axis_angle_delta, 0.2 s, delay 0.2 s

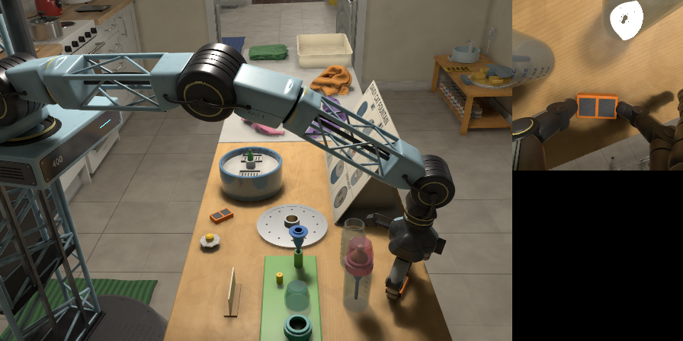R 944 24 25, -11 3 -99, 28 96 0, 54, tips 0 -41 175, 30 115 165, 0 36 177, -30 114 166. Base. Camera 877 -820 804, -25 82 -51, 96 27 -5

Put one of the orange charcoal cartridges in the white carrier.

position: 0.0 -0.1 5.6; rotation: -0.01 -0.03 -1.00 2.7; gripper: 3.9; thumb: 0.0 1.2 -0.2; index: 0.0 -1.3 0.9; middle: 0.0 -1.7 -0.4; ring: 0.0 -0.6 0.4
base: 0.0 0.0 0.0
